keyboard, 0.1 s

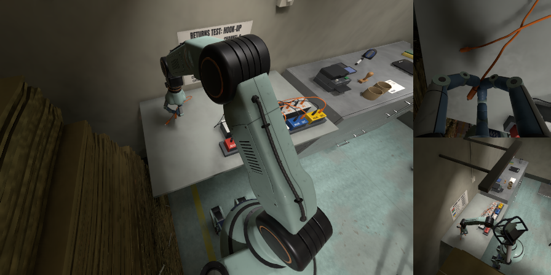R -156 548 498, -11 99 -4, 99 11 5, 1, tips 0 -13 132, 2 2 132, -8 5 131. Base. Camera 1503, 0 85 53, 100 0 0

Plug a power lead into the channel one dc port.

> d3 r14 q3 j3 x1 thumb 0 2 -2 index -3 -1 -4 middle 2 -2 -3
